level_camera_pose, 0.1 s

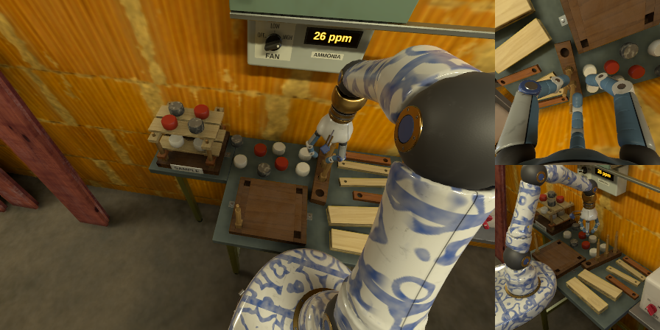R 226 542 421, -1 100 -1, -51 0 86, 29, tips 0 -23 146, 20 12 146, -19 11 146. Base. Head 18 55. Camera 1556, 0 82 57, 100 0 0
R557636355499600499449500586029t500500500i500500500m500500500 B500500500 E500500

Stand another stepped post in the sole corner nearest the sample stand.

R566638361499600500450499587030m501500500
